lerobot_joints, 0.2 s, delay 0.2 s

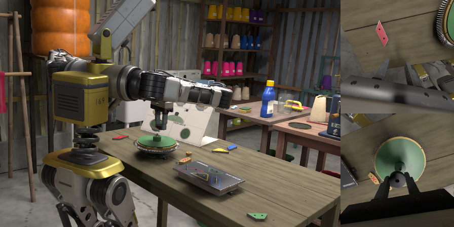R joints 78 35 -80 122 -97 98 -70, 340 -92 140, 0 0 -100, 40 91 0, 39. L joints 101 52 -108 128 -90 79 -149, 341 180 132, 0 0 -100, -68 -73 0, 42. Torso joints 411. Base. Camera -916 -807 534, 86 46 -22, 48 -87 6
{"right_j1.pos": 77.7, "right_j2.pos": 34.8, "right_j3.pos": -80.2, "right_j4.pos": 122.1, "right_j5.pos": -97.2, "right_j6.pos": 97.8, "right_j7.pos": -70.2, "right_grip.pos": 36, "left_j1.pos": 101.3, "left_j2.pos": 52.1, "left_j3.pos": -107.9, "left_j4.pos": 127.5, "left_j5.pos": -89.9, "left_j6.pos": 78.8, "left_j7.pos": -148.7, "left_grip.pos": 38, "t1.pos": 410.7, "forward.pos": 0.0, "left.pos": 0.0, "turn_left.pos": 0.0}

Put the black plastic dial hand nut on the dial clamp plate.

{"right_j1.pos": 76.7, "right_j2.pos": 32.0, "right_j3.pos": -81.8, "right_j4.pos": 121.5, "right_j5.pos": -99.2, "right_j6.pos": 97.0, "right_j7.pos": -71.1, "right_grip.pos": 0, "left_j1.pos": 101.3, "left_j2.pos": 52.2, "left_j3.pos": -107.9, "left_j4.pos": 127.6, "left_j5.pos": -89.9, "left_j6.pos": 78.8, "left_j7.pos": -148.7, "left_grip.pos": 38, "t1.pos": 410.7, "forward.pos": -0.1, "left.pos": 0.0, "turn_left.pos": 0.0}
